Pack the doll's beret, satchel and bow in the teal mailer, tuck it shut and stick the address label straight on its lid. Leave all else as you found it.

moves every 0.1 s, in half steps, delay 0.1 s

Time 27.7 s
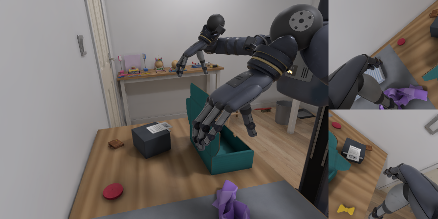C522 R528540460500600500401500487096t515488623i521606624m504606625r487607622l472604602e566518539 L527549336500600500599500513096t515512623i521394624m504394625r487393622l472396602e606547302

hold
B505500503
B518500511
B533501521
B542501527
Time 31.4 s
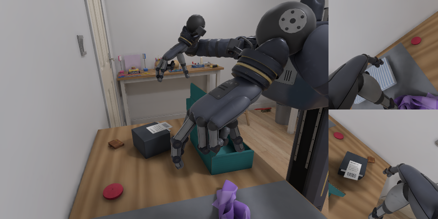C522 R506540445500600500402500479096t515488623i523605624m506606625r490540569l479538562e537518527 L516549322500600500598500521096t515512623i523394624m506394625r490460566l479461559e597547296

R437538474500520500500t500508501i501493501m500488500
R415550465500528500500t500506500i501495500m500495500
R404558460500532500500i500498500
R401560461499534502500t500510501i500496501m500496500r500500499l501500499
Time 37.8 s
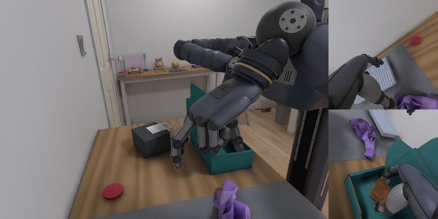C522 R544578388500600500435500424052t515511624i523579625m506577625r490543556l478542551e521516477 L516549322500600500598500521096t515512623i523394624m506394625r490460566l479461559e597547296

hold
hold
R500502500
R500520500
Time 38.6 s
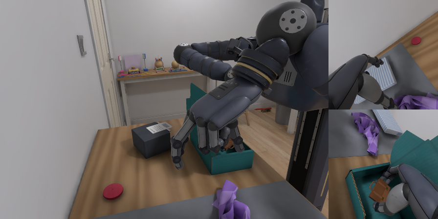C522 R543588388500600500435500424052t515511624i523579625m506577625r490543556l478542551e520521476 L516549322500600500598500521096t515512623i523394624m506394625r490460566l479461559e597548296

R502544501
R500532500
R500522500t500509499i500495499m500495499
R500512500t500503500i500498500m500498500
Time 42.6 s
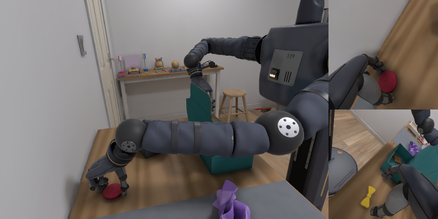C522 R541579457500600500531500405081t515499624i524594625m507595625r490540566l479539559e563519550 L455598355500600500592500461059t515491625i523417625m506417625r490460566l479461560e555552340

L503508499t500496500i500505500m500505500
Li500505500m500505500
Lt500495500i500505500m500505500
Lt501500500i500505500m500505500
L501508498t500496500i500501500m500501500
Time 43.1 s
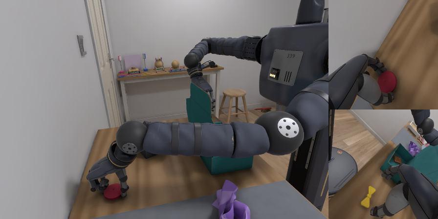C522 R542579457500600499531500405081t515499624i524594625m507595625r490540566l479539559e563519550 L455598355499600500592501461053t515491624i524423626m506423625r490460566l479461560e556552340

R500500500 Lt500491499i500502499m500502499r500499498l500500498
Lt501486499i500504499m500503499r500500497
L501504498m500504499r500500497l501500497
L500472500t501487499i499506500m500506499r500500497
L500432500r500500497l501499498
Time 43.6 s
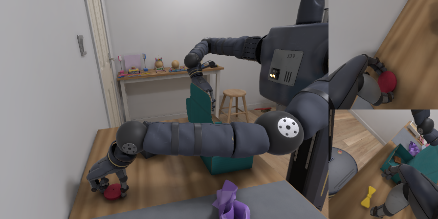C522 R542579457500600500531500405081t515499624i524594625m507595625r490540566l479539559e563519550 L455598355500600500592500461051t515488624i524422625m506423625r490460563l479461557e556552340

L501396498i499507499r500500497l500500498
L501380498r500500497l500500498
L500376500
L500378500t500487499r500499497l500499498
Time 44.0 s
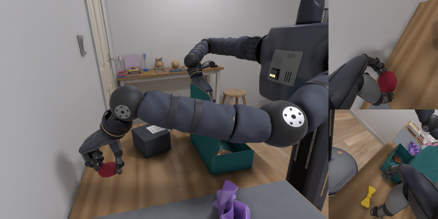C522 R542579457500600500531500405081t515499624i524594625m507595625r490540566l479539559e563519550 L455575355500600500592500462050t515488624i524423625m506423625r490460560l479460554e554545337

L500378500501502498500e484424502
L502376501
L507378505t501487499r499499498l500499498
L515384511
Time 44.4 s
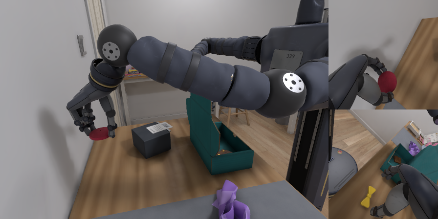C522 R542579457500600500531500405081t515499624i524594625m507595625r490540566l479539559e563519550 L455548355500600500592500461050t515488624i524423625m506423625r490459557l479459553e551529338

L541408525500502500500
L571436542500504500500r500498499
L591466551500504500500
L601490558500504500500e524548456
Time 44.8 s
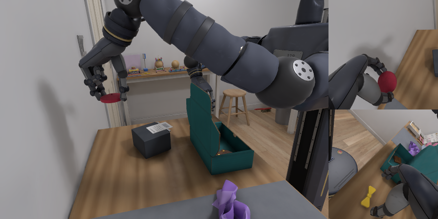C522 R542579457500600499531499405081t515499624i524594625m507595625r490540566l479539559e563519550 L467529362500600500591500459050t515488624i524423625m506423625r490457556l478458551e551523335

L606502562501504498500
L608504563501504498500
L607502565501504498500
L606502562501504498500e513508482
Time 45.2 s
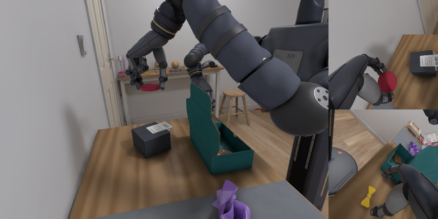C522 R541579457500600499531499405081t515499624i524594625m507595625r490540566l479539559e563519550 L490529376499600500590501457050t515488624i524423625m506423625r490457555l478458551e556533327

L606502562501506498500e515484472
Re499494497 L608502563e516472468
L607502565502504496500e510464478
L607502565502506496500e507452484
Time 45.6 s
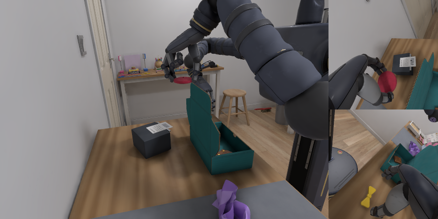C522 R542579457500600500531500405081t515499624i524594625m507595625r490540566l479539559e563518550 L513529390499600500589501454050t515488624i524423625m506423625r490457555l478458551e559532321

L605510564501506498500e499464497
L600522560501504498500e497466503
L578546546e498488504
L551566529501504498500
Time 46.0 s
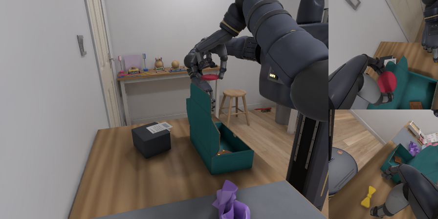C522 R542579457500600499531500405081t515499624i524594625m507595625r490540566l479539559e563518550 L535532403499600499587501451050t515488624i524423625m506423625r490457555l478458551e560523320

L526582516
L508586506
L502588501
L502588501
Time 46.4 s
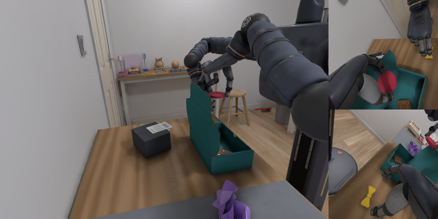C522 R541579457500600500531500405081t515499624i524594625m507595625r490540566l479539559e563518550 L540550406500600500587500450050t515488624i524423625m506423625r490457555l478458551e561531319

L502586501
L500586500
L500582500e527560492
L501572498e528556495
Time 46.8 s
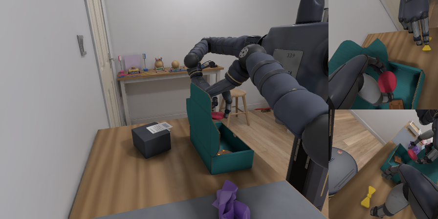C522 R542579457500600500531500405081t515499624i524594625m507595625r490540566l479539559e563518550 L540569406500600500587500450050t515488624i524423625m506423625r490457555l478458551e566544317

L501546498
L500516500500502500500
hold
hold
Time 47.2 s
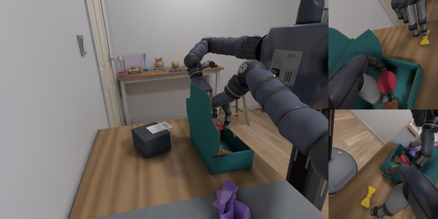C522 R542579457500600500531500405081t515499624i524594625m507595625r490540566l479539559e563518550 L540578406500600500586500449050t515488624i524423625m506423625r490457555l478458551e571552316

L500522500
L498544499
L498556499
L500558500
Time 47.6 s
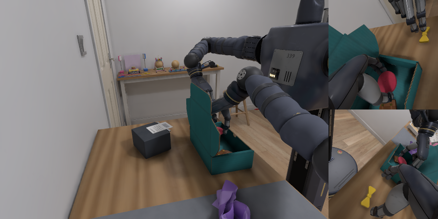C522 R542579457500600500531500405081t515499624i524594625m507595625r490540566l479539559e563518550 L540584406500600500586500449050t515488624i524423625m506423625r490457555l478458551e572555316

L500552500
L500544500
L500532500
L502522501t502490499i499505500m500505499
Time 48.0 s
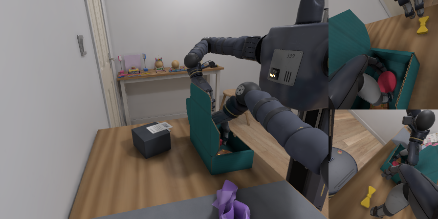C522 R542579457500600500531500405081t515499624i524594625m507595625r490540566l479539559e563518550 L540595406500600500586500449050t515488624i524423625m506423625r490457555l478458551e577561315

L500512500t501497500i500502500m500502500
L500506500t500501500i500499500m500499500
Lt499502500i500498500m500498500
Lt499503500i500497500m500496500
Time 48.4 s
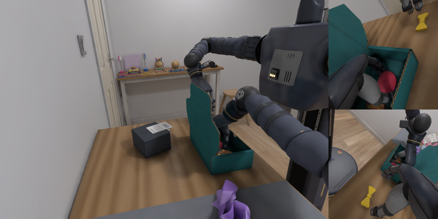C522 R542579457500600500531500405081t515499624i524594625m507595625r490540566l479539559e563518550 L540597406500600500586500449053t515490624i524421625m506422625r490457555l478458551e578562315

Lt500504500i500496500m500496500
Lt500502500i500495500m500494500r500502504l500501504
R500502500 L500494500t500499500l500501503
R497518501 L500468500r500502507l501502506e486482498
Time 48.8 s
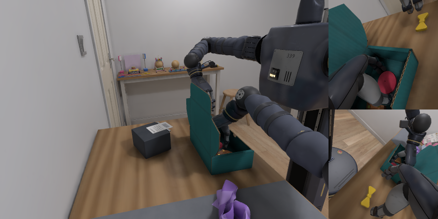C522 R542579457500600500531500405081t515499624i524594625m507595625r490540566l479539559e563518550 L540597406500600500586500449062t515493624i524416625m506416625r490458558l478459553e578562315

R497534501 L500440500t500499500r500500504l500501503e474468499
R498538499 L500420500500498500500r500500502l500500503e469460501
R500534500 L501414494r500500502l500500502
R500520500 L505430463l501501502
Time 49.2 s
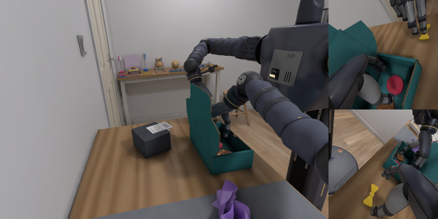C522 R541586457500600500531500405081t515499624i524594625m507595625r490540566l479539559e562519549 L540583406500600500587500450062t515492624i524415625m506415625r490459563l478460557e574556315

L511452431r500500502l501500501
R501498498502500501500 L515472406r500500502l501500501
L516486395l500500501
L515492393
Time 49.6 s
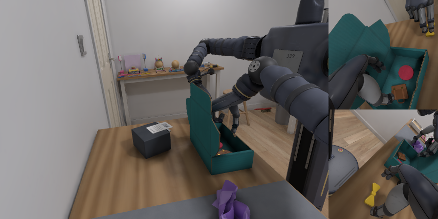C522 R541587457500600500531500405081t515499624i524594625m507595625r490540566l479539559e561520549 L542574389500600500587500450062t515492624i524415625m506415625r490459565l479461559e582548304

L515494393
L515494393
L516494395
L514492405
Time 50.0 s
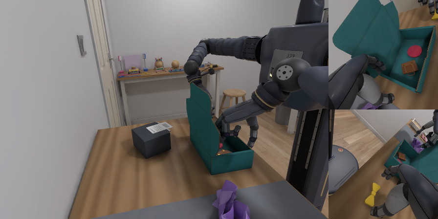C522 R541587457500600500531500405081t515499624i524594625m507595625r490540566l479539559e561520549 L546572366500600500587500450062t515492624i524415625m506415625r490459566l478461560e609538289

L510494423
L504498456
hold
hold
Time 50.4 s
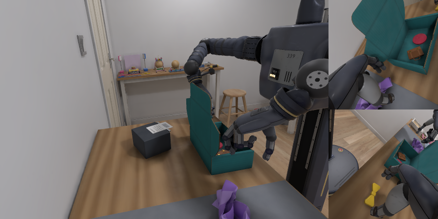C522 R541587457500600500531500405081t515499624i524594625m507595625r490540566l479539559e561520549 L548571352500600500587500450062t515492624i524415625m506415625r490459566l478461560e627529286

hold
R500518500
R500536500t500505500i500496500m500495500
R500538500t500506500i500495500
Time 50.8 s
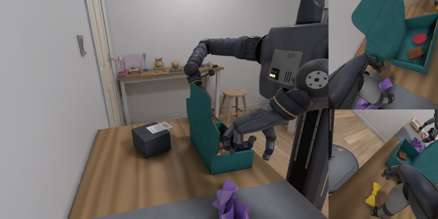C522 R541590457500600500531500405081t515499624i524594625m507594625r490540566l479539559e561520549 L548571352500600500587500450062t515492624i524415625m506415625r490459566l478461560e627529286

R500534500t500506500i500495500m500495500
R500530500t500506500i500495500m500495500
R500526500t500506500i500495500m500495500
R500516500t500505500i500495500m500495500
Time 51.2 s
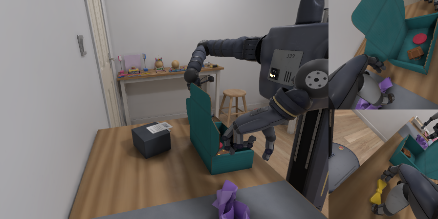C522 R541597457500600500531500405066t515507624i523587625m507587625r490540566l479539559e559522548 L548571352500600500587500450062t515492624i524415625m506415625r490459566l478461560e627529286

Rt499500500i500499500m499500500
Rt500505500i500499500m499498500
Rt500510500i500497500m499497500r500500497l500501498 L500500500
Rt501513500i500495500m500495500l501500497
Ri500494500r500500497l501501497
